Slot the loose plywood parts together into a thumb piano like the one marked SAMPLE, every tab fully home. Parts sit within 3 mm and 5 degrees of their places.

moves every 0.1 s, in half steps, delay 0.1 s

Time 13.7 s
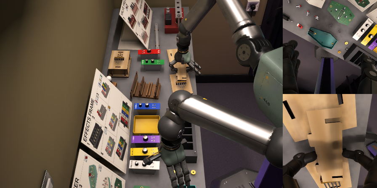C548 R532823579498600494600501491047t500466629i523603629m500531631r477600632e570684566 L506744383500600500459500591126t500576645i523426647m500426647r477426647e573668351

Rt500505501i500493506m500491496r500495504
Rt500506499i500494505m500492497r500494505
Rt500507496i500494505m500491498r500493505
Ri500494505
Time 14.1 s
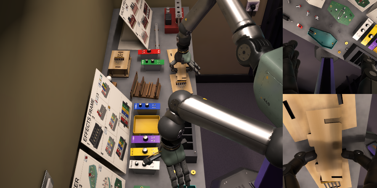C548 R532823579498600494600501491046t500466632i523597634m500529629r477595635e570684566 L506744383500600500459500591126t500576645i523426647m500426647r477426647e573668351

Ri500494504r500496503
Rr500495503
Ri500496502
R502494499t500507498i500495503m500489497r500498501
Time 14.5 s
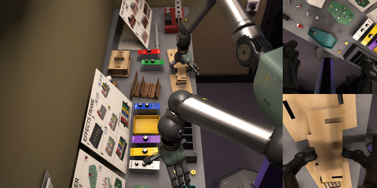C548 R532823579498600494600501491045t500467630i523590639m500530630r477589640e570684566 L506744383500600500459500591126t500576645i523426647m500426647r477426647e573668351

R502488499i500495503r500497501
R504484501i500495503r500497502
R504484501r500496502
R502478501
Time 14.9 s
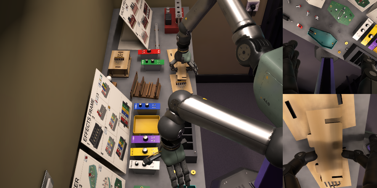C548 R532821579498600494600501491045t500467630i523584643m500529630r477585642e570683566 L506744383500600500459500591126t500576645i523426647m500426647r477426647e573668351

R502472501
R502464499t500507497i500499500r500498501
R502456499e518476495
R502446499
